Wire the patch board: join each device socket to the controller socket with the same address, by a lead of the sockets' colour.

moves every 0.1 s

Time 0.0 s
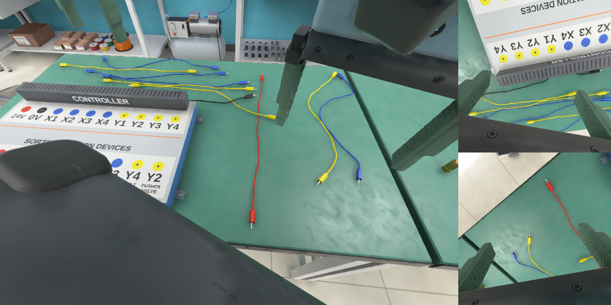C553 R528544281500600500413500548110e594507245 L438544344500600499413501549110e386494288 E530554

R500500500500500500460
R502500500500501500460
R506501499500504500460
R514503497500508500460
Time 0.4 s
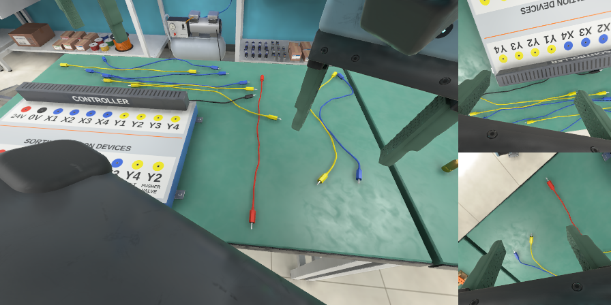C553 R529544281500600500415500552073e595507244 L438544344500600499413501549110e386494288 E530554

R521504496500512500460
R526505495500515500464
R529505495500518500500
R531505495500519500500
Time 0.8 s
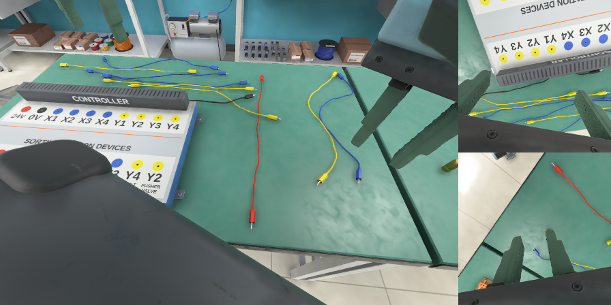C553 R541546279500600500430500571030e603509238 L438544344500600499413501549110e386494288 E530554

R531506494500518500500e519502479
R530506494500518500500e518502478
R530505495500518500500e517504479
R530505495500518500500e516505480
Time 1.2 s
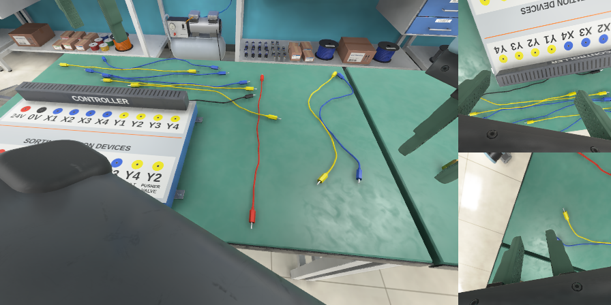C553 R555548277500600500452500588030e611511229 L438544344500600499413501549110e386494288 E530554

R530505495500518500500e515504479
R530506495499518500500
R530505495499518500500
R531505494500518500500
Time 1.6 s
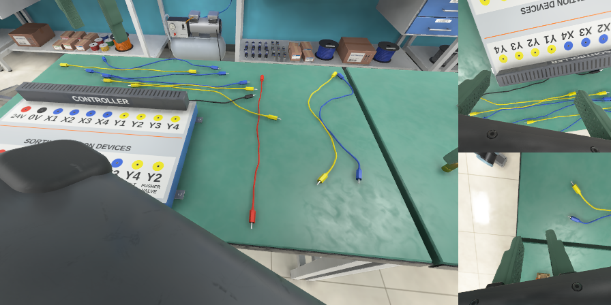C553 R568551275500600500477500597030e618513220 L438544344500600499413501549110e386494288 E530554

R530506494500518500500
R530506494500518499500
R530505495500518499500
R531505495500518500500e508504480
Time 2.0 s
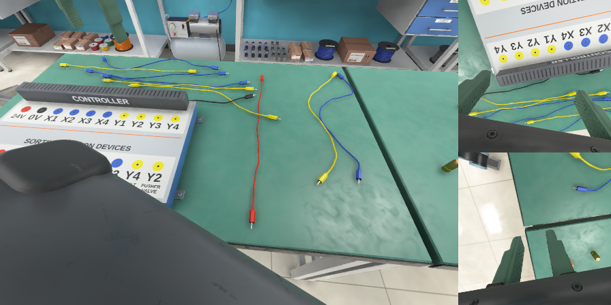C553 R581553272500600500505500600030e623517211 L438544344500600499413501549110e386494288 E530554

R531506495500518500500
R530506495500518500500
R529506495500518500500
R529505495500517500500
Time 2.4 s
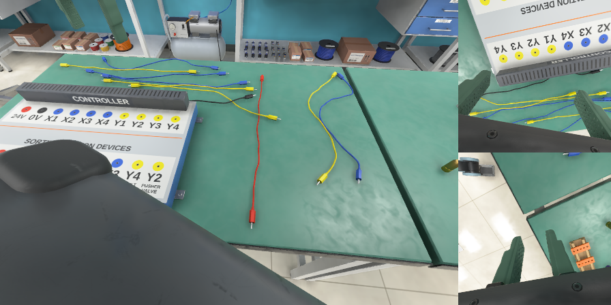C553 R594556270500600500532500595030e626520203 L438545344500600499413501549110e386494288 E530554

R527504495500516500500
R522504496500513499500
R515503497500509499500
R508502499
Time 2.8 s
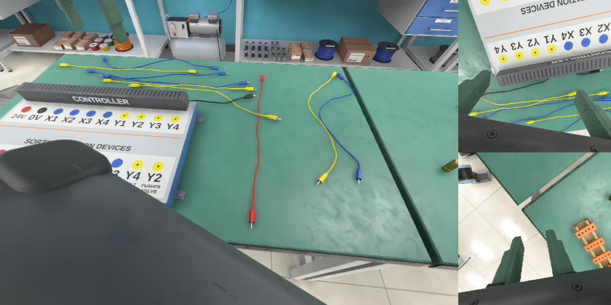C553 R603558269500600500548500588030e628522198 L438545344500600499413501549110e386494288 E530554

R503500500500501500500
R500500500
hold
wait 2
L500500501501500500500
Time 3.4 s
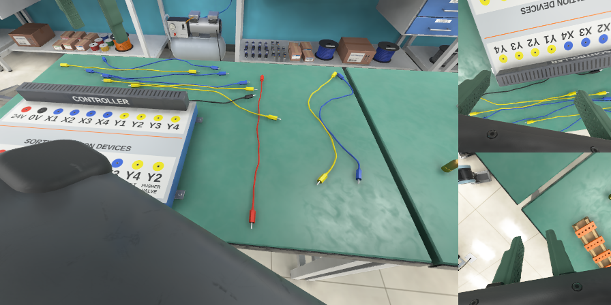C553 R603558269500600500548500588030e628522198 L438545344500600499413501549110e386494288 E530554

L499500502502501500500
L498500504504502499500
L498500505506503499500
L498499506507503499500
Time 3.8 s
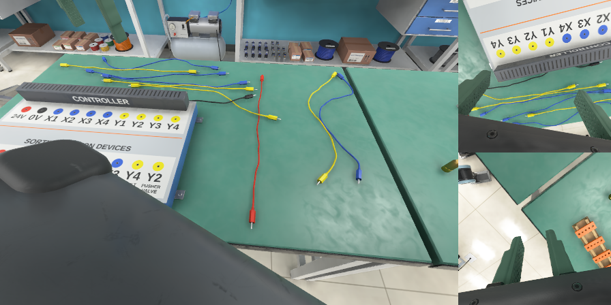C553 R603558269500600500548500588030e628522198 L438544346501600506414498552110e384496287 E530554

L498499508509504499500e492504493
Re499497499 L498498510511505498500e491505492
L498497510512507498500e489507492
L499496511514507498500e488508492
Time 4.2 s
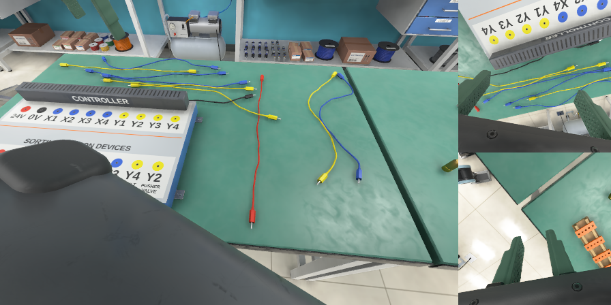C553 R603557269500600500548500588030e628521198 L437543350505597523419491558110e380498284 E530554

L501494512515508498500e487510492
L503492513517510498500e487511492
L505489513519511498500e486513492
L508487512520512498500e486515493
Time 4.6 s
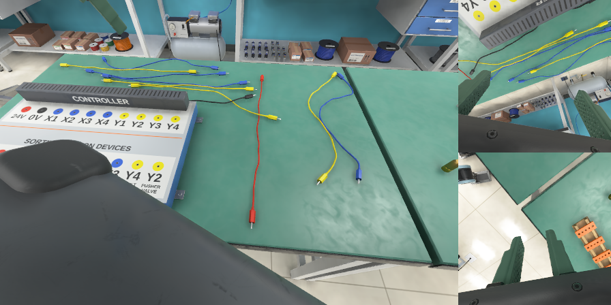C553 R603558269500600500548500588030e628521198 L438539356513587547428476565110e374503281 E530554

L511484511521513498500e486517493
L514480510524514498500e487518493
L516475509526515498500e487520495
L517471510528516499500e488522497
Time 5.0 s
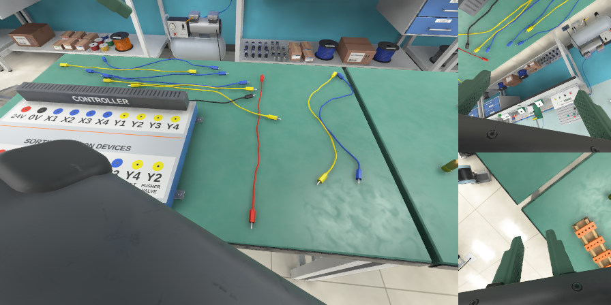C553 R603557269500600500548500588030e628521198 L445530361528565571442453566110e368511278 E530554

L516470512529516500500e490522499
L515468513530515501500e491523501
L514467512531514501500e493522502
L515468509531514503500
